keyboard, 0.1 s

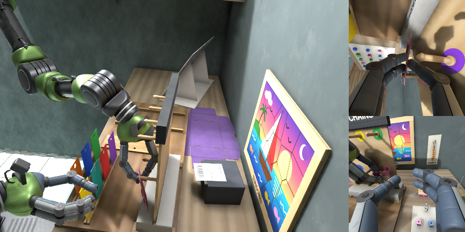R -135 413 372, 99 9 10, 10 0 -99, 22, tips 0 -20 145, 12 19 147, -12 19 146. L -43 466 494, 19 85 -49, 98 -13 15, 0, tips 0 8 145, 12 -7 146, -12 -7 146. Base. Camera 614, 5 50 86, 100 -9 0

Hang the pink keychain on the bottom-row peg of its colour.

R> x1
